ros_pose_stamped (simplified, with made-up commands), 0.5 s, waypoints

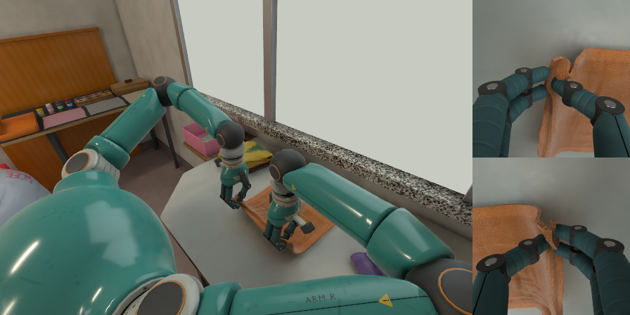R 413 -158 72, -1 1 -100, -100 8 1, 1, tips 0 -9 143, 12 9 145, -12 9 146. L 419 31 70, 0 0 -100, 100 0 0, 1, tips 0 8 144, 12 -9 146, -12 -10 145. Base. Camera 105 -405 598, 50 66 -56, 77 -64 -8
right_pose: {position: {x: 0.4132, y: -0.1584, z: 0.0715}, orientation: {x: -0.679, y: 0.734, z: 0.006, w: 0.001}}
right_gripper: {position: 0.0013}
right_thumb: {thumb_x: 0.0000, thumb_y: -0.0095, thumb_z: 0.1434}
right_index: {index_x: 0.0115, index_y: 0.0086, index_z: 0.1452}
right_middle: {middle_x: -0.0115, middle_y: 0.0093, middle_z: 0.1456}
left_pose: {position: {x: 0.4194, y: 0.0311, z: 0.0700}, orientation: {x: -0.706, y: -0.708, z: 0.000, w: 0.000}}
left_gripper: {position: 0.0009}
left_thumb: {thumb_x: 0.0000, thumb_y: 0.0084, thumb_z: 0.1435}
left_index: {index_x: 0.0115, index_y: -0.0093, index_z: 0.1456}
left_middle: {middle_x: -0.0115, middle_y: -0.0098, middle_z: 0.1454}
base: {forward: 0.0000, left: 0.0000, turn_left: 0.000}

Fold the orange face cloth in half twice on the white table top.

right_pose: {position: {x: 0.4468, y: -0.1600, z: 0.0937}, orientation: {x: -0.688, y: 0.725, z: 0.006, w: 0.001}}
right_gripper: {position: 0.0000}
right_thumb: {thumb_x: 0.0000, thumb_y: -0.0043, thumb_z: 0.1412}
right_index: {index_x: 0.0115, index_y: 0.0052, index_z: 0.1438}
right_middle: {middle_x: -0.0115, middle_y: 0.0046, middle_z: 0.1436}
left_pose: {position: {x: 0.4496, y: 0.0336, z: 0.0920}, orientation: {x: -0.706, y: -0.708, z: 0.000, w: 0.001}}
left_gripper: {position: 0.0000}
left_thumb: {thumb_x: 0.0000, thumb_y: 0.0042, thumb_z: 0.1420}
left_index: {index_x: 0.0115, index_y: -0.0043, index_z: 0.1436}
left_middle: {middle_x: -0.0115, middle_y: -0.0047, middle_z: 0.1433}
base: {forward: 0.0000, left: -0.0001, turn_left: 0.000}
